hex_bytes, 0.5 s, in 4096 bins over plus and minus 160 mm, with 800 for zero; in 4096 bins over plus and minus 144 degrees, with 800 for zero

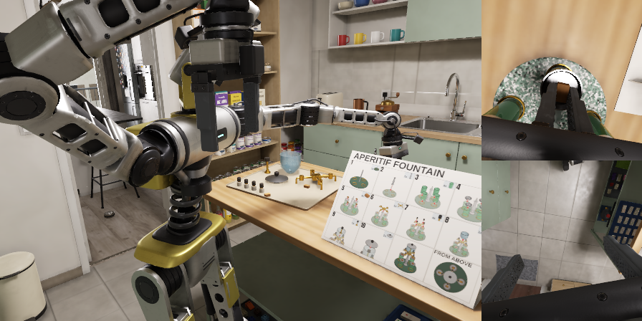R -15 93 450, 0 100 0, 47 0 88, 110. L 542 423 1102, 13 98 -17, -79 0 -61, 15. Base. Camera 555, -1 29 96, 100 5 0

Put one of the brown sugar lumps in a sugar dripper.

8008008008008008000007F0803866800800800B94800800800
